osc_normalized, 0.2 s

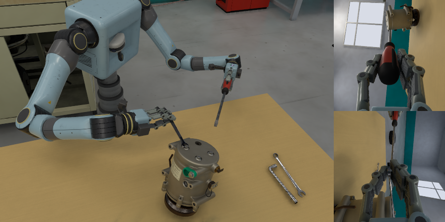R 549 -341 217, 49 82 -28, 17 22 96, 5. L 633 23 155, 17 -98 10, 2 -10 -99, 30. Camera 851 -938 824, -35 67 -65, 88 47 1

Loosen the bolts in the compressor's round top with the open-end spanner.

[-0.005, 0.030, -0.022, -0.009, -0.041, -0.052, 1.00, 0.000, 0.000, 0.000, 0.000, 0.000, 0.000, 0.98]
